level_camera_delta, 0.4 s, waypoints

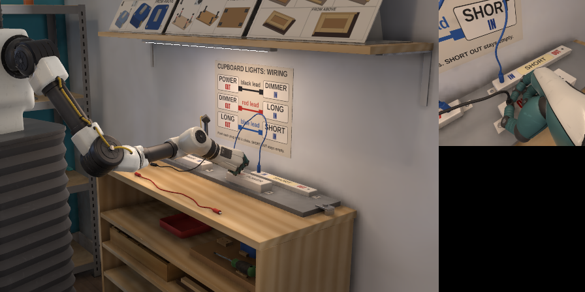R 56 510 1772, 17 72 67, 98 -3 -22, 3, tips 20 33 107, 19 56 108, 7 45 62, -10 43 56, -22 42 51. Base. Camera 568, 0 24 97, 100 0 0

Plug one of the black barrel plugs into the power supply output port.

R500500499500500501504t500496501i499504500m500500500r500500500l500500500 B500500500
